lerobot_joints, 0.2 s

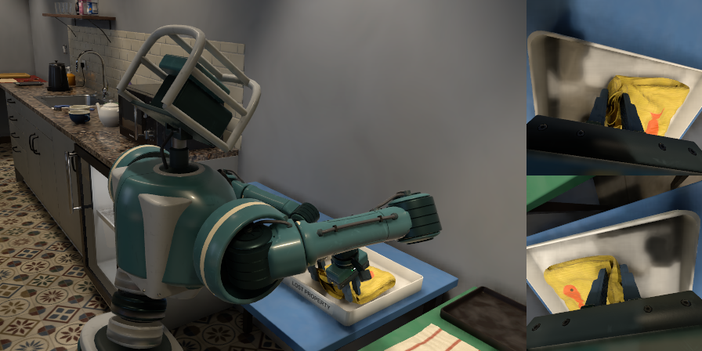R joints 103 25 -125 105 69 -55 -1, 492 -98 834, 36 1 -93, -93 0 -36, 21. L joints 72 21 -87 98 -128 85 169, 492 35 831, 36 2 -93, 93 1 36, 21. Torso joints 354. Base. Camera -380 -802 1507, 58 75 -31, 80 -60 5
{"right_j1.pos": 102.6, "right_j2.pos": 25.1, "right_j3.pos": -124.7, "right_j4.pos": 105.2, "right_j5.pos": 69.5, "right_j6.pos": -55.3, "right_j7.pos": -0.9, "right_grip.pos": 19, "left_j1.pos": 71.9, "left_j2.pos": 20.7, "left_j3.pos": -87.3, "left_j4.pos": 98.1, "left_j5.pos": -127.8, "left_j6.pos": 85.1, "left_j7.pos": 169.0, "left_grip.pos": 19, "t1.pos": 354.4, "forward.pos": 0.0, "left.pos": 0.0, "turn_left.pos": 0.0}

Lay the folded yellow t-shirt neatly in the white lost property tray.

{"right_j1.pos": 102.6, "right_j2.pos": 25.2, "right_j3.pos": -124.3, "right_j4.pos": 104.6, "right_j5.pos": 72.3, "right_j6.pos": -55.5, "right_j7.pos": -3.0, "right_grip.pos": 19, "left_j1.pos": 72.0, "left_j2.pos": 20.6, "left_j3.pos": -86.8, "left_j4.pos": 97.5, "left_j5.pos": -125.9, "left_j6.pos": 85.5, "left_j7.pos": 167.9, "left_grip.pos": 19, "t1.pos": 354.4, "forward.pos": 0.0, "left.pos": 0.0, "turn_left.pos": 0.0}
